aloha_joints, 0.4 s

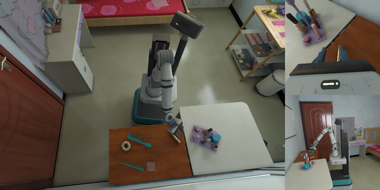R joints -13 6 132 73 31 -105, 487 208 92, 35 58 -73, 83 -56 -4, 43. Torso joints 311. Base. Camera 739 -78 1194, -44 -2 -90, -9 100 2
[-0.221, 0.107, 2.298, 1.281, 0.535, -1.826, 0.39, 0.311, 0.000, 0.000, 0.000]

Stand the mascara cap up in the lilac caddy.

[-0.209, 0.051, 2.396, 1.261, 0.367, -1.728, 0.39, 0.311, 0.000, 0.000, 0.000]
